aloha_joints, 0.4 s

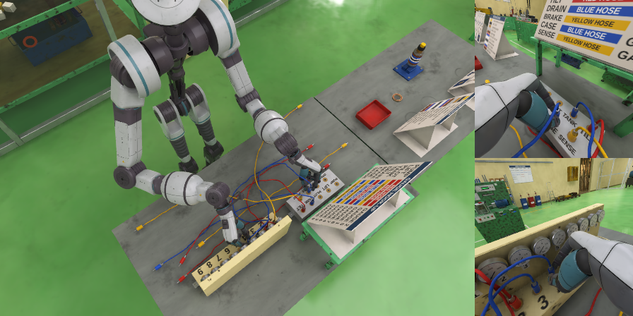R joints 24 28 -29 108 -5 -71 101, 718 -183 84, 49 37 -79, 62 -78 2, 1, tips 21 44 152, 24 74 155, 9 56 79. L joints 19 12 -12 109 -11 -78 85, 706 203 89, 47 -34 -82, -52 -85 6, 0, tips 20 -43 153, 24 -73 155, 9 -56 78. Torso joints 562. Base. Camera 1021 -468 1580, -38 30 -88, 62 78 0
[0.335, 0.203, -0.218, 1.902, -0.198, -1.355, 1.490, 0.00, 0.020, -0.043, 0.153, 0.024, -0.073, 0.155, 0.009, -0.056, 0.078, 0.427, 0.480, -0.510, 1.879, -0.095, -1.234, 1.755, 0.01, 0.021, 0.044, 0.152, 0.024, 0.074, 0.155, 0.009, 0.056, 0.079, 0.562, 0.000, 0.000, 0.000]

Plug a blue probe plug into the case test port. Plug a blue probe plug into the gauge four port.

[0.330, 0.200, -0.218, 1.885, -0.203, -1.335, 1.494, 0.00, 0.023, -0.059, 0.148, 0.027, -0.056, 0.150, 0.009, -0.055, 0.079, 0.425, 0.474, -0.509, 1.860, -0.093, -1.218, 1.757, 0.00, 0.022, 0.053, 0.149, 0.025, 0.065, 0.152, 0.009, 0.056, 0.079, 0.562, 0.000, 0.000, 0.000]
